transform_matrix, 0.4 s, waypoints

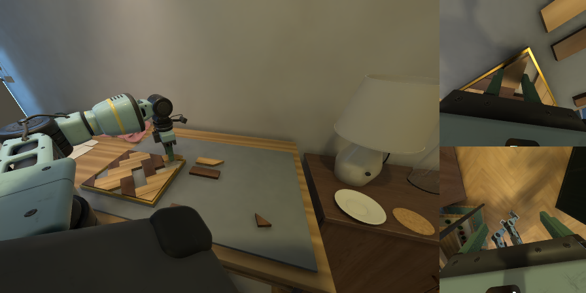R 286 -401 148, 1 -1 -100, -57 -82 0, 110. L 314 636 65, 0 0 -100, -8 -100 0, 38. Base. Head 55 32. Camera 175 73 445, 49 69 -53, 82 -57 0
right matrix: 0.820 -0.572 0.011 0.286 -0.572 -0.820 -0.009 -0.401 0.014 0.001 -1.000 0.148; gripper: 0.110
left matrix: 0.997 -0.080 -0.001 0.314 -0.080 -0.997 0.001 0.636 -0.001 -0.001 -1.000 0.065; gripper: 0.038
base: 0.000 0.000 0.000
head: 0.961 0.560

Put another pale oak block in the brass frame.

right matrix: 0.821 -0.570 0.011 0.286 -0.570 -0.821 -0.007 -0.401 0.013 0.000 -1.000 0.148
left matrix: 0.996 -0.092 0.006 0.314 -0.092 -0.996 -0.001 0.636 0.006 0.001 -1.000 0.055; gripper: 0.028
head: 0.959 0.559
